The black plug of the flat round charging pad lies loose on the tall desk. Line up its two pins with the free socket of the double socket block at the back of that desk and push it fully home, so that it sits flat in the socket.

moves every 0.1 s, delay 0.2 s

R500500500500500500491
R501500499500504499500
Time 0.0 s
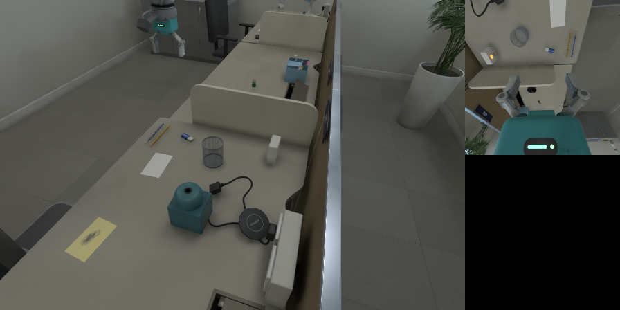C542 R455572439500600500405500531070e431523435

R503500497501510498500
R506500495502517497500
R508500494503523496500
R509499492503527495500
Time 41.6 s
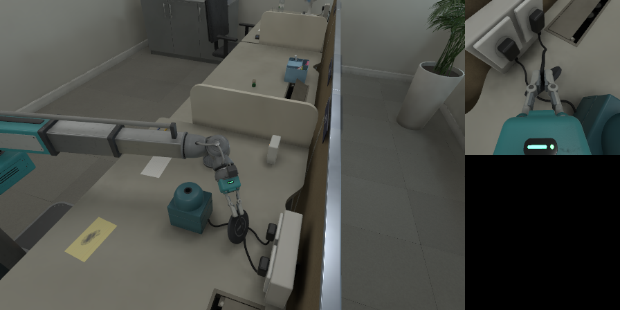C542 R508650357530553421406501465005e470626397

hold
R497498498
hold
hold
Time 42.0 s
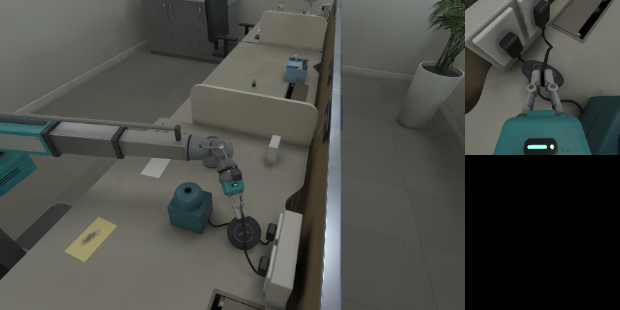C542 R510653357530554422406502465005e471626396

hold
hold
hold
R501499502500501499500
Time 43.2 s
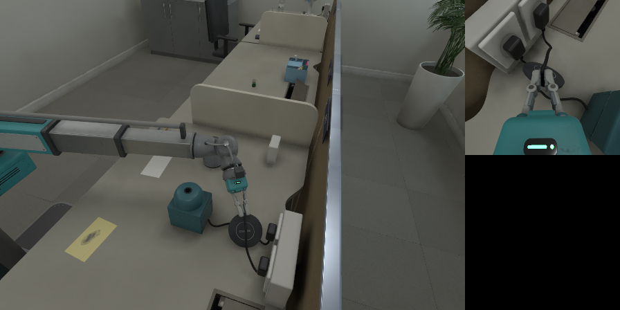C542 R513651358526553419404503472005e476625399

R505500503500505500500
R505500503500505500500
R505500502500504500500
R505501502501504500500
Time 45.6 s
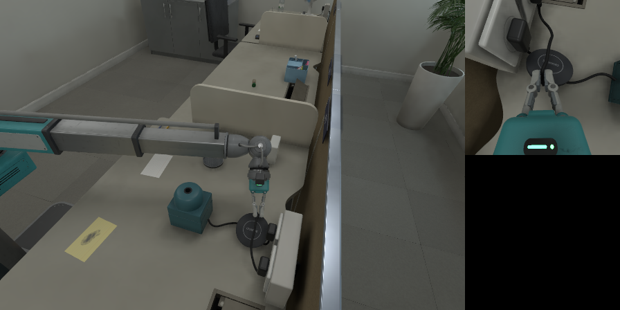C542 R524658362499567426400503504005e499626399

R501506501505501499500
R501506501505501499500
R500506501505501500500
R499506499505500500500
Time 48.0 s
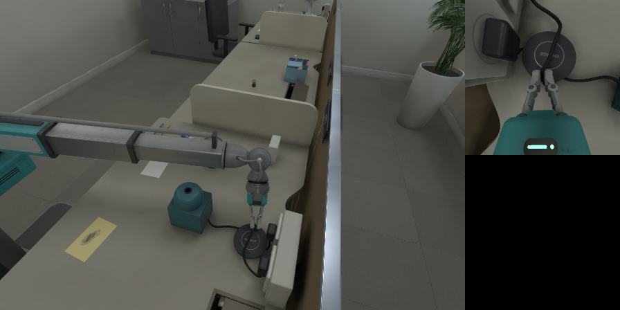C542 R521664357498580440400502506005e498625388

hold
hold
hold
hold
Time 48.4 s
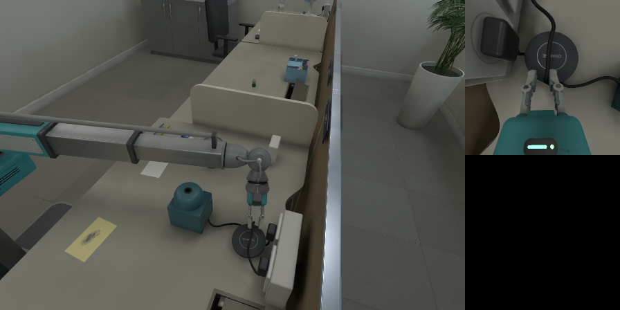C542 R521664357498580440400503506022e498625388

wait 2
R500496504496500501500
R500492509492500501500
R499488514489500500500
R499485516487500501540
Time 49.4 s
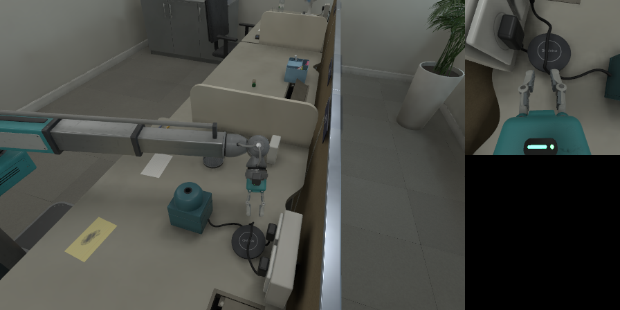C542 R521658365497566425400503506028e498625401

R496485526489500501500
R496488522492500500500
R497493514495500500500
R497496508
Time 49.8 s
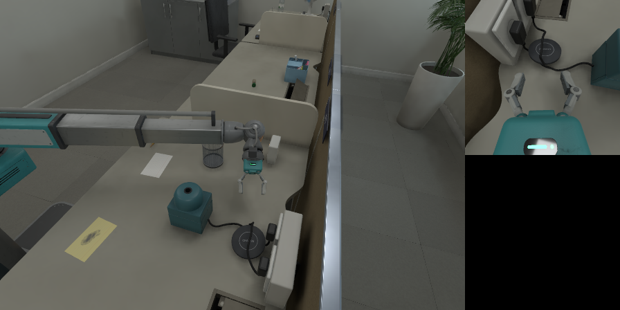C542 R519650377497550413400503505061e496625417

hold
hold
hold
hold
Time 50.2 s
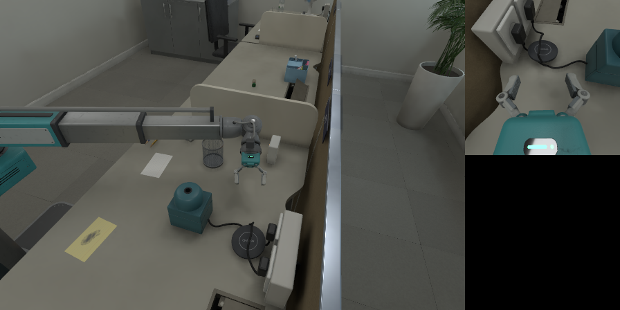C542 R517648381497546411400504505070e494625422

hold
R501500500
hold
hold
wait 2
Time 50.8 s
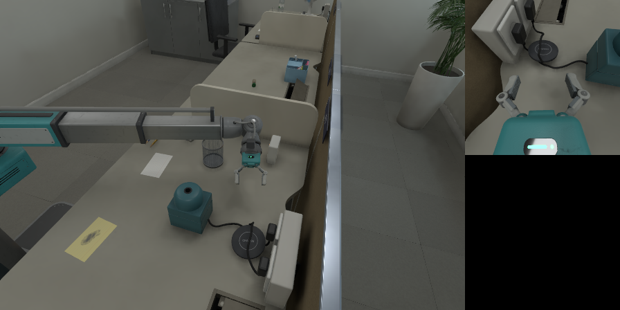C542 R518648381497546411400503505070e495625422

hold
hold
hold
hold
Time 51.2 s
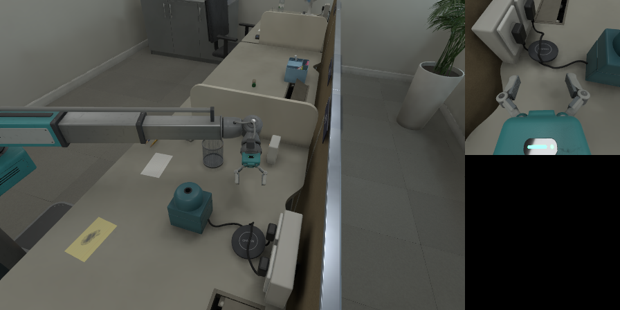C542 R518648381497546411400503505070e495625422

hold
hold
hold
hold
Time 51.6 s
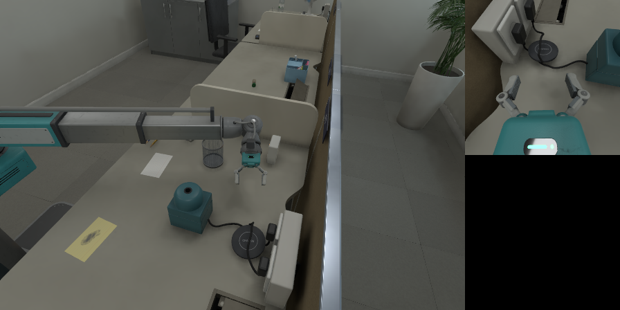C542 R518648381497546411400503505070e495625422

done
